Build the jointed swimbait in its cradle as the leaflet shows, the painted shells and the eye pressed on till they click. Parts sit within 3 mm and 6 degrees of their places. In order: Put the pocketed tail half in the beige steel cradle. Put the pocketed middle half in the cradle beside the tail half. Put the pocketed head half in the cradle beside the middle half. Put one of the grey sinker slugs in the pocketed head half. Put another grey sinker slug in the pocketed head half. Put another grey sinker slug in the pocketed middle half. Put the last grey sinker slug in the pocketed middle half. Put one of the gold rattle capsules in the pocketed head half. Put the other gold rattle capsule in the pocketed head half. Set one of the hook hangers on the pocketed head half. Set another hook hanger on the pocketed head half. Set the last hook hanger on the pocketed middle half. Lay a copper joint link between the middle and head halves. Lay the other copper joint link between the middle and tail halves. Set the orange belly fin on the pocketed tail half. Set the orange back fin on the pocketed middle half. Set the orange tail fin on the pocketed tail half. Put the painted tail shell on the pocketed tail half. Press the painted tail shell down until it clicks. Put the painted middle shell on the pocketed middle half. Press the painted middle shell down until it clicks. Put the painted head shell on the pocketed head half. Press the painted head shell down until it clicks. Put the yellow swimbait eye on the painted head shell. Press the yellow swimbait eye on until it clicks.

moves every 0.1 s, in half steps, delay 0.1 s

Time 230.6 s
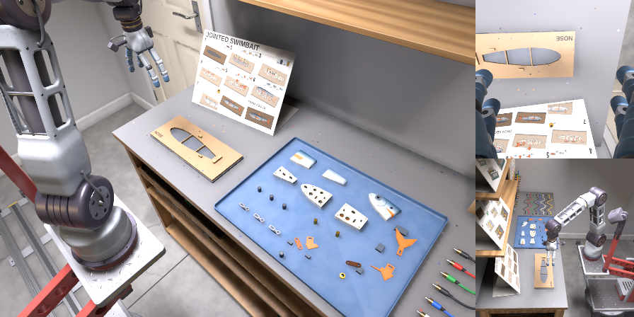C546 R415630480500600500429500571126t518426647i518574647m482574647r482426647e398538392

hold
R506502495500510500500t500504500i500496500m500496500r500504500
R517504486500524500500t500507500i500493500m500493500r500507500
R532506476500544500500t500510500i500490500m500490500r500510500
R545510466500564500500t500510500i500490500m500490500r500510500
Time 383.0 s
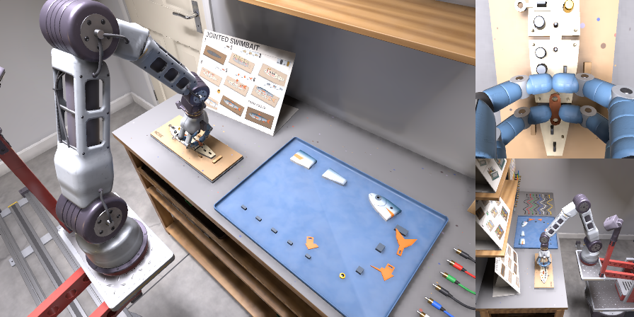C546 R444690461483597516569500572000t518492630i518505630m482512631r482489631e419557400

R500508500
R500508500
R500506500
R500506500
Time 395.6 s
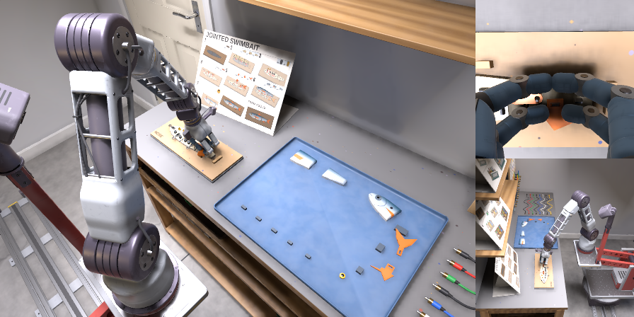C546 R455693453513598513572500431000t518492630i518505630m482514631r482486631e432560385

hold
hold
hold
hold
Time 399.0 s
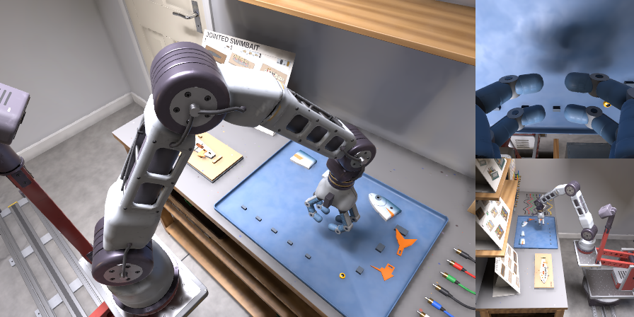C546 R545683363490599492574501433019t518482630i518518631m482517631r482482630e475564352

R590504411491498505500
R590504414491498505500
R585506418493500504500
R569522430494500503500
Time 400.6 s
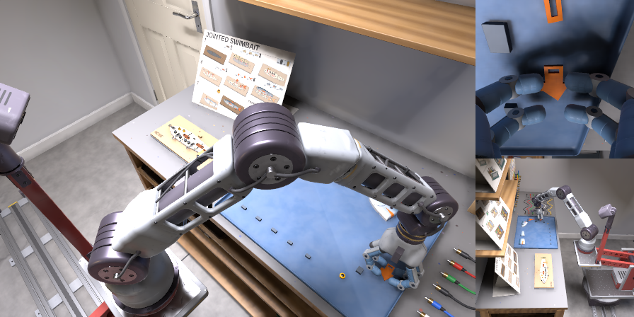C546 R574698334485597483575500434019t518482630i518518631m482517631r482482630e503587342

hold
R499504501t500500501
hold
Rt500501501i500499501m500498500r500501500
Rt500504501i500496501m500495500r500505500
R500502500
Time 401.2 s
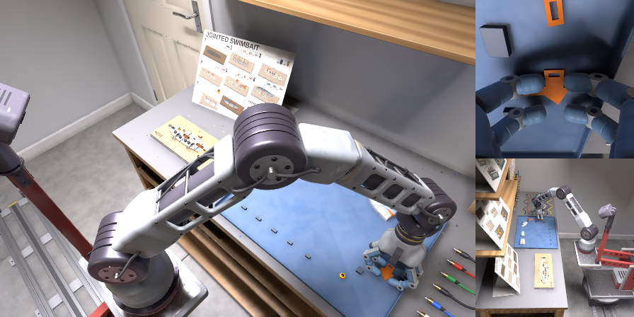C546 R574699335486598483575500434017t518483630i518516630m482517631r482483630e503587342

Rt500504501i500496501m500495500r500505500
Rt500498500i500501500m500495500r500505500
R499502499m500495500r500505500
Rm500495500r500505500
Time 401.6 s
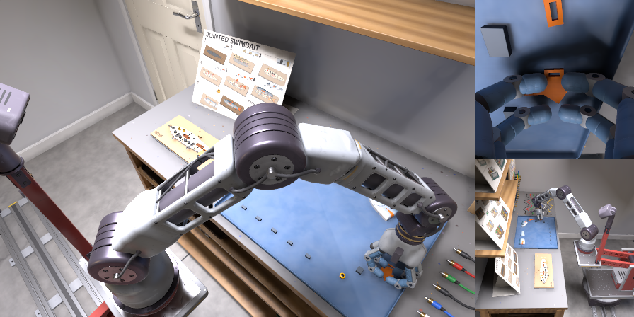C546 R574699335486598483575500434012t518485630i518514631m482510631r482489630e503587342

Rm500495500r500505500
Rt500501500i500499500m500499499r500500499
Rt500504500i500496499m500497498r500503498
Ri500495499
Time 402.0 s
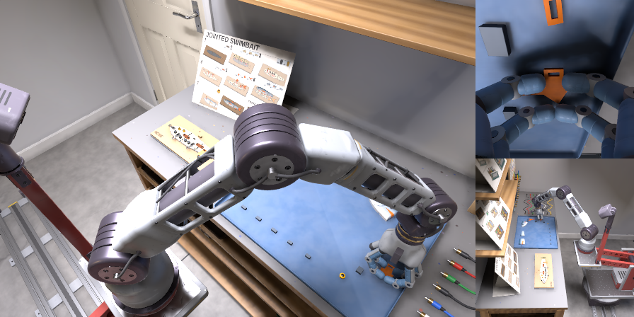C546 R574699334485597483575500434013t518485630i518514630m482507631r482493630e503587342

R500502500t500503499
Ri500495497m500496498r500504498
Rt500504498i500494497
Ri500493497m500495497r500505498
Rt500505498i500492497m500494497r500506497
Ri500491496m500494496
R500498500t500506497m500493496r500506496
R500482500
R497460503500498500500
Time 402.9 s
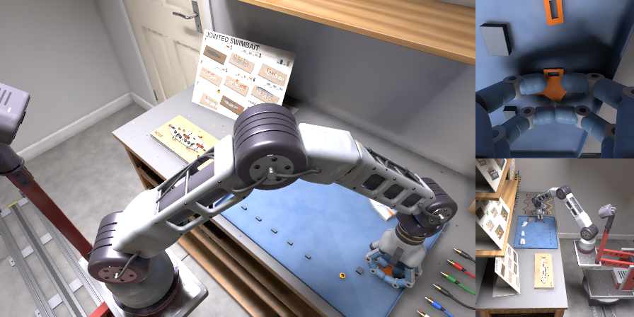C546 R574699334485597483575500434012t518486631i518514631m482506630r482494629e503587342

R487436515500492500500
R472424532499482501500t500504498i500493497m500496498r500504498
R448444559500464500500t500503499i500496498m500498499r500502499
R428476581500448500500
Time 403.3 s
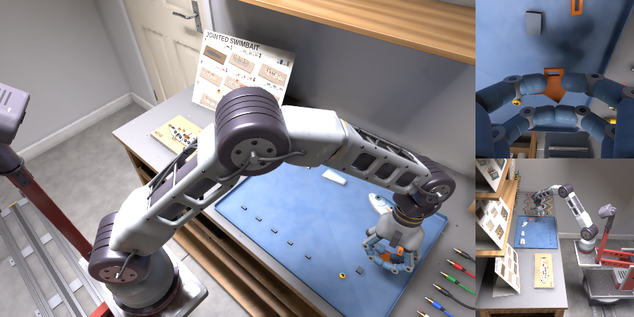C546 R570685339487597481581500442012t518486631i518514631m482506630r482494629e497580343

R417494590499442501500
R413498592500442503500t500503498i500495497m500497498r500503498
R413500592501442501500t500504498i500494497m500496498r500504498
R416500592501442501500t500504497i500493496m500495497r500505497
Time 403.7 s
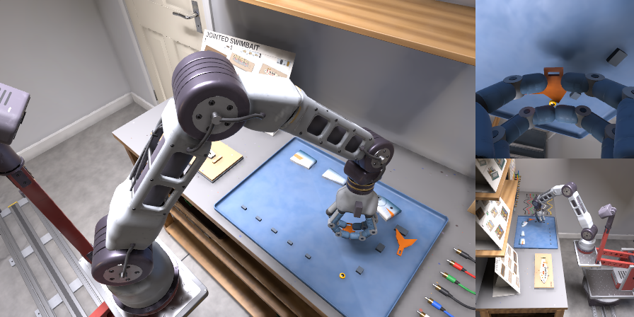C546 R552684358496597477598500481012t518486631i518514631m482506630r482494630e482569352

R416498592501442501500t500505497i500492496m500494497
R413498592501442501500m500493496r500506496
R413498592500442500500t500506496i500491495
R416500592500442500500
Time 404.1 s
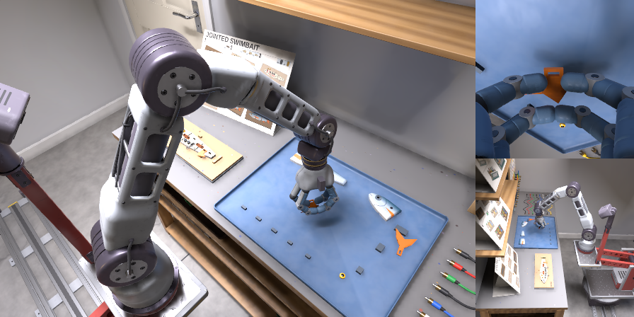C546 R533683378506597477597500525012t518486631i518514631m482506629r482494629e468561360

R416500592501442501500
R415500590501442501500
R415498590501442501500
R416498589501442501500
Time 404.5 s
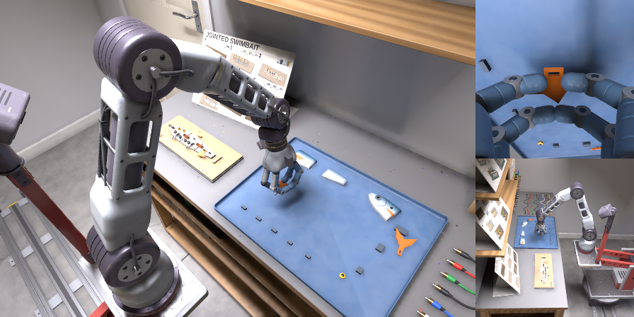C546 R515683398515597482577500564012t518486631i518514631m482506629r482494629e455557365

R416500589501442501500
R415500590500442503500
R416498592500442503500
R416498592501442501500
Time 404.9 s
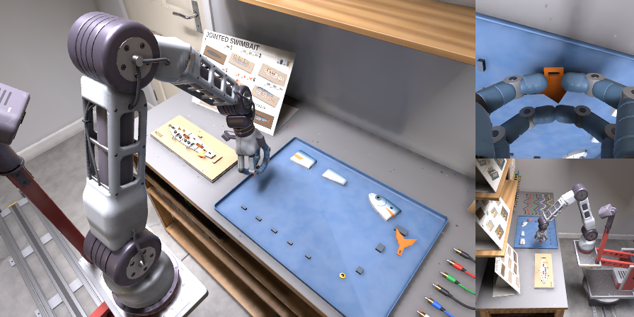C546 R497683418521597489542501591012t518486631i518514631m482506629r482494629e445556369

R416500592501440501500
R416500592501440501500
R417498590501442501500
R417498590501442501500
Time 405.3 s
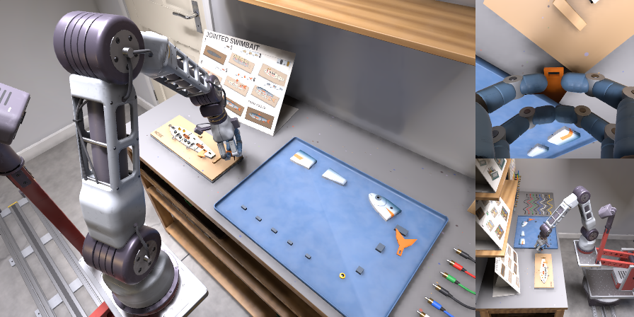C546 R479683438524597499499501600012t518486631i518514631m482506629r482494629e438556375

R416500592500442503500
R417500590500442503500
R419500589503442503500
R423502585503446503500
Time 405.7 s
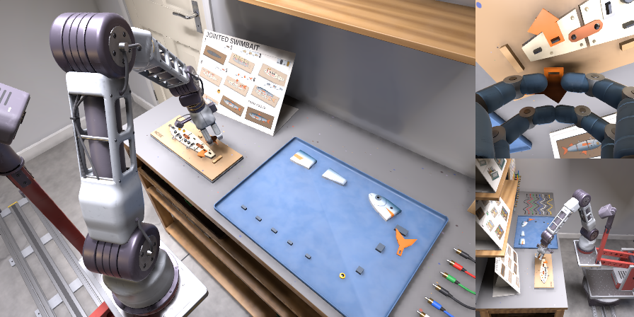C546 R460683457521597509457501590012t518486631i518514631m482506629r482494629e432558382

R435514571501454501500
R450526555501464501500
R470532533501478501500
R488534514t500504498i500494497m500496498r500504498
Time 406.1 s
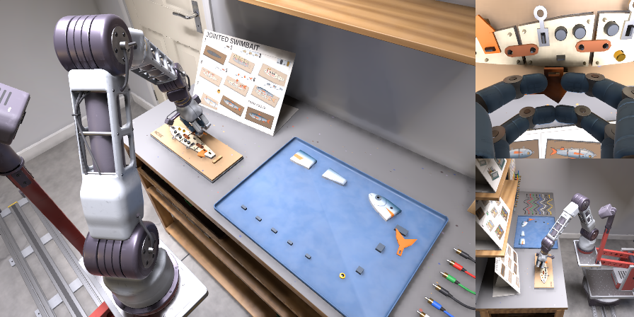C546 R447686471516597515431500572012t518486631i518514631m482506629r482494629e428562390

R498522504m500497498r500503499
R500508500t500503498i500496498m500498499r500502499
hold
hold
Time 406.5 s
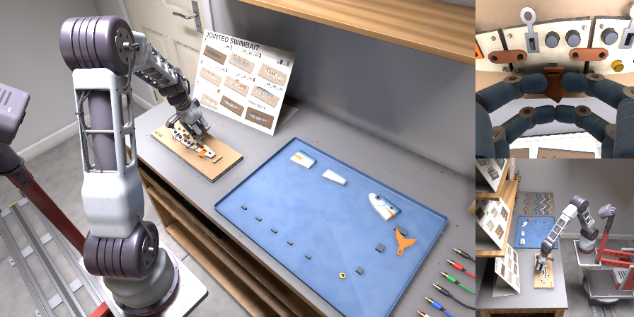C546 R447690472516597516430500571012t518486631i518514631m482506630r482494630e428564394

R501500499501498499500
R501502499
R501504499
R500508500
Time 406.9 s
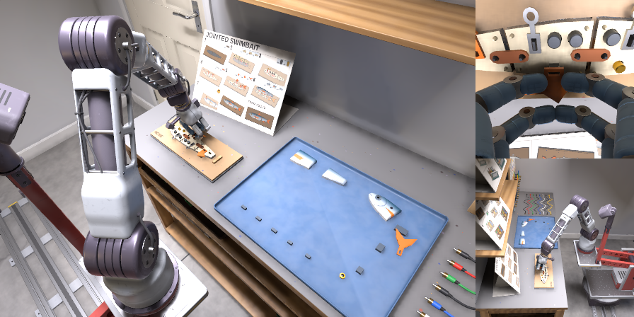C546 R447690472516597517429500571012t518486631i518514631m482506630r482493630e428564394

R500508500
R500506500
R500506500
R500506500
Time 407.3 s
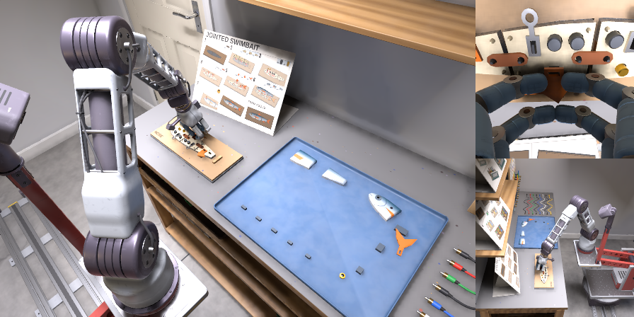C546 R447692472516597517429500571012t518486631i518514631m482506630r482493630e428565394

R500506500
R500506500
hold
hold
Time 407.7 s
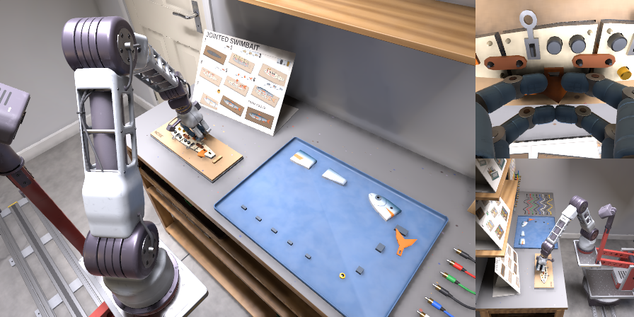C546 R447693472516597517429500571012t518486631i518514631m482506630r482493630e428565395

hold
Rt500501500i500498499m500499500r500501500
R500498500t500501500i500499500m500499500r500501500
Rt500499500i500501500m500501500r500499500
R500496500
R500490500t500498500i500502500m500501500r500499500
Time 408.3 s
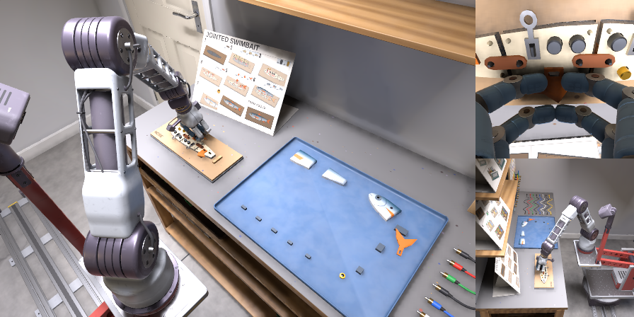C546 R447693472516597517429500571012t518486631i518514631m482507630r482493630e428565395

R501482499t500496500i500504500m500507500r500492500
R503468497t500496500i500505500m500510500r500490500
R507456493t500498500i500503500
R531452474i500501500
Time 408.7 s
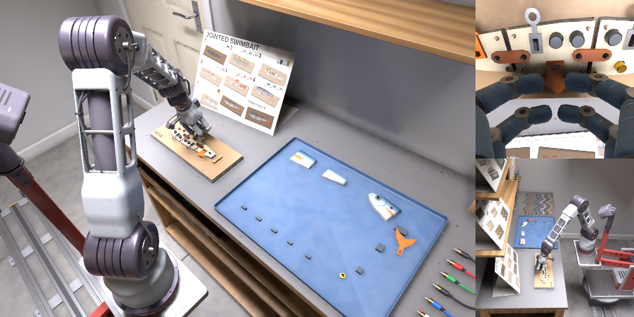C546 R447689472516597517429500571019t518482631i518518631m482512630r482487630e428563393

R560456450503498500500i500499500
R583472431503496500500
R595492423501496501500
R599502419501496501500
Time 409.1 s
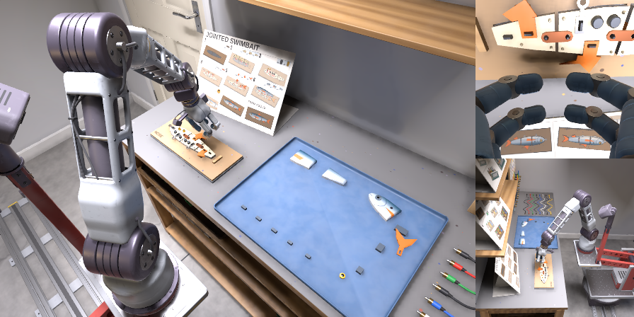C546 R459680462516597518428499570020t518482631i518518631m482517630r482482630e431558381

R601502417501496501500
R601502417501498501500
R601502417501498501500
R601502417503496500500
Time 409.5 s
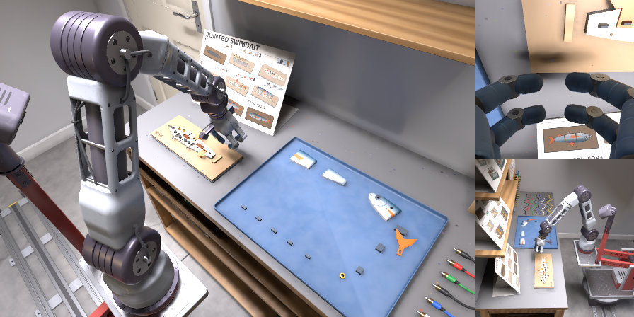C546 R477680447514597520426497568020t518482631i518518631m482517630r482482630e439555371

R601504417503496500500
R599502419501496501500
R599502419501496501500
R602502419503496500500
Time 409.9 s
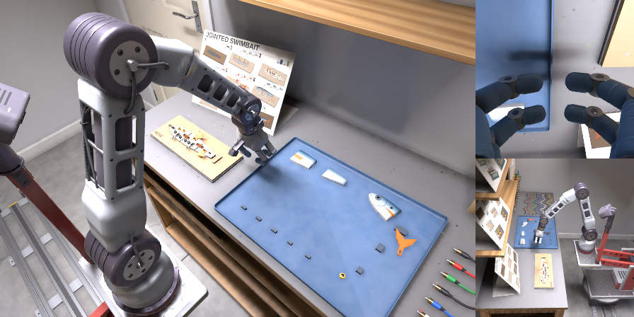C546 R502681427512597523425494566020t518482631i518518631m482517630r482482630e447555364

R601504417503496500500
R601502417500496500500
R599502419500496500500
R599502419501496501500
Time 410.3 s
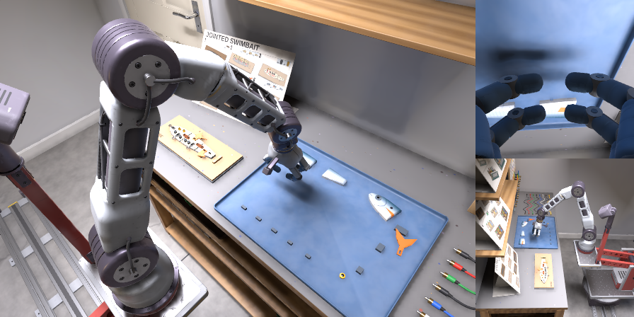C546 R521681411510596525423491563020t518482631i518518631m482517630r482482630e457557359

R601502417501496501500
R601502417503496500500
R599502419
R599502419501498501500
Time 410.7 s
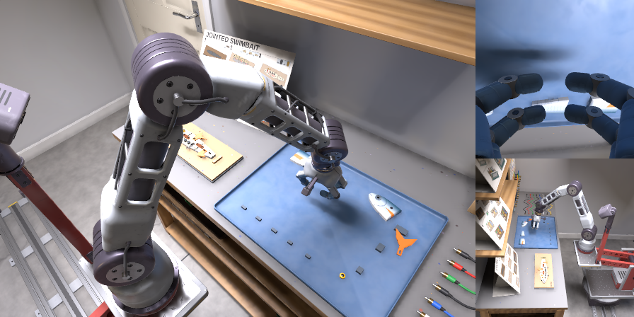C546 R545682391508596527421489560020t518482631i518518631m482517630r482482630e471561353

R599504419501496501500
R601504417501496501500
R601502417501496501500
R599502419503498500500
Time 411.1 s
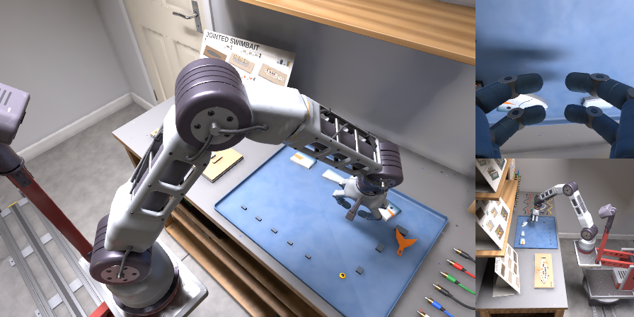C546 R564682376506596529420487558020t518482631i518518631m482517630r482482630e485570346

R593506424503498500500
R577520436
R558536451500498500500
R535542473
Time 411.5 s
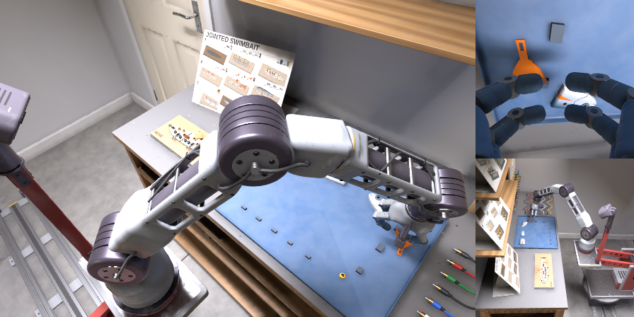C546 R586684358504595531418485556020t518482631i518518631m482517630r482482630e499582338

R515540489
R504522499
R500508500500500500500
hold
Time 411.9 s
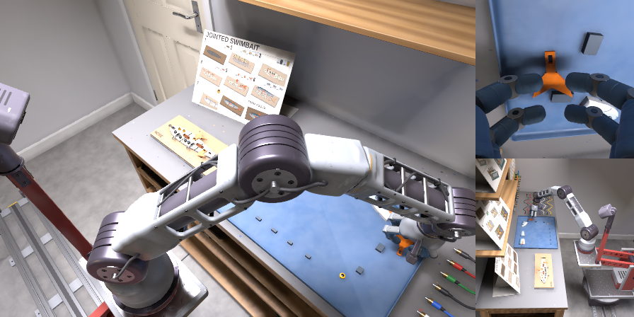C546 R591692354503595531418485555020t518482631i518518631m482517630r482482630e505589336

hold
R500516503t500502500i500498500m500499501r500501501
R501530504501500501500i500499499m500499500r500501500
R503534503t500503499i500495498m500496499r500504499
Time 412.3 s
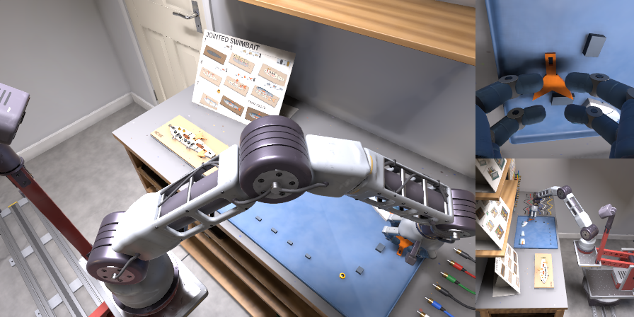C546 R591693354503595531418485555019t518482631i518518631m482517630r482482630e505589337

R501526501t500501500i500498500m500499500r500501500
R500516500i500499500m500499500r500501500
R500506500t500502499i500497498m500496498r500504498
Rt500504498i500493496m500492496r500507496
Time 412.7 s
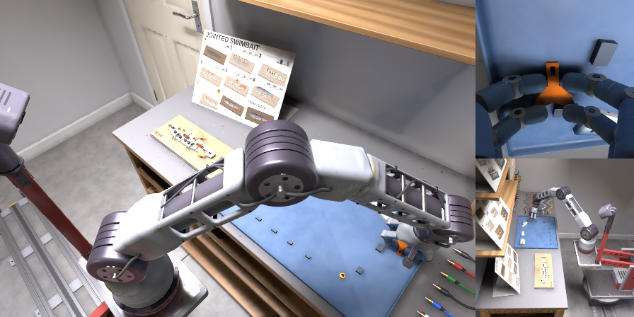C546 R591698355503595531418484555013t518486630i518515630m482515630r482484630e507592337

Rt500504498i500492496m500492496r500508496
Rt500499502i500501502m500501502r500499502
Rt500497502i500503503m500500503r500500503
Rm500499504r500501504
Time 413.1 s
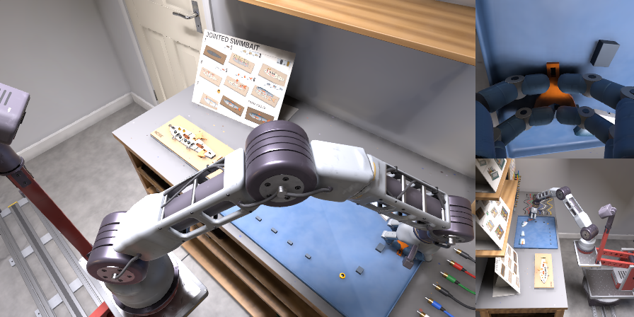C546 R591699355503595531418484555006t518488629i518511628m482509627r482491627e507592337

Rm500497501
Rm500495500r500504500
Rm500495499r500505499
Rt500502500i500497498m500497498r500503498
